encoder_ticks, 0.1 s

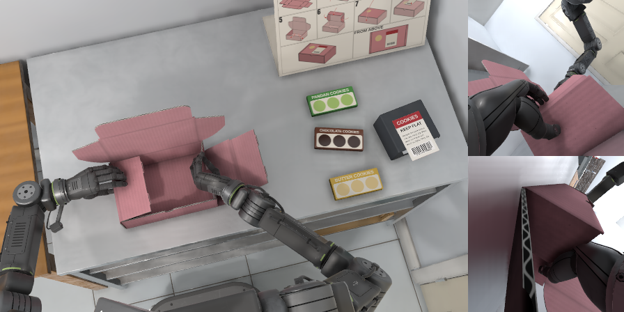R joints 1 35 -39 103 4 -5 -56, 487 -105 61, 96 -1 -29, 0 100 -1, 0, tips 13 37 103, 17 47 106, 5 46 107, -11 38 103, -24 41 91. L joints 24 30 -34 61 132 -78 -107, 465 116 75, 1 -79 -62, -3 62 -79, 48, tips 13 -11 104, 18 -70 105, 3 -72 105, -10 -68 102, -23 -68 92. Torso joints 798. Base. Camera 83 -88 1402, 28 -7 -96, -23 -97 0
2059,2451,1601,3223,2098,1988,1408,0,13,37,103,17,47,106,5,46,107,-11,38,103,-24,41,91,2324,2388,1660,2744,3553,1166,833,48,13,-11,104,18,-70,105,3,-72,105,-10,-68,102,-23,-68,92,798,0,0,2048

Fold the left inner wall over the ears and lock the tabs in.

2041,2424,1621,3189,2069,2044,1386,1,16,59,91,16,28,97,4,36,101,-11,38,103,-23,41,91,2349,2382,1628,2704,3566,1154,802,30,13,-18,104,17,-66,105,3,-72,105,-10,-67,102,-23,-69,92,797,0,0,2048
